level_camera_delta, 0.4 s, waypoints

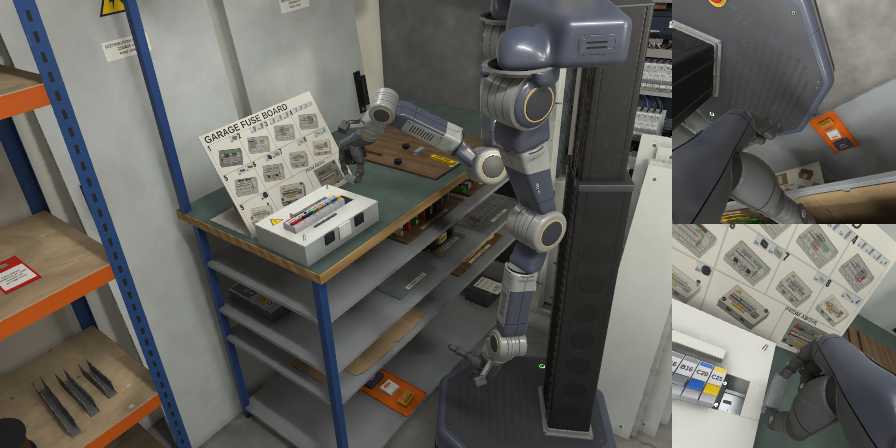R -23 641 1374, -7 100 -7, -59 1 81, 24, tips 15 19 124, 15 72 125, 6 44 65, -10 42 57, -22 42 52. L 232 1104 1115, -59 38 72, -50 -87 5, 96, tips 15 12 123, 21 -106 124, 4 -106 125, -13 -107 122, -28 -104 102. Base. Camera 1616, -5 50 87, 99 10 0

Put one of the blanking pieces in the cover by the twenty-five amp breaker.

R466500456499480501485t500507499i501493499m500500500r500500500l500500500 L500500500 B500500500
